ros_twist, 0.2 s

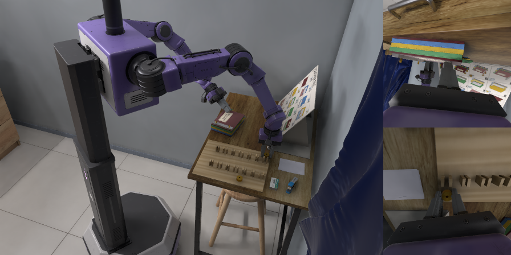R 540 -374 26, 0 0 -100, -74 67 0, 25. L 578 -40 56, 16 -85 -50, 98 18 0, 0. Base. Camera -339 -1093 992, 44 66 -61, 84 -54 1

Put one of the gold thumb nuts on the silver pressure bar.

right_twist: {linear: {x: -0.004, y: 0.005, z: 0.094}, angular: {x: 0.00, y: 0.00, z: 0.00}}
right_gripper: {position: 0.015}
left_twist: {linear: {x: 0.000, y: 0.000, z: 0.000}, angular: {x: 0.00, y: 0.00, z: 0.00}}
left_gripper: {position: 0.000}
cmd_vel: {linear: {x: 0.000, y: 0.000}, angular: {z: 0.00}}
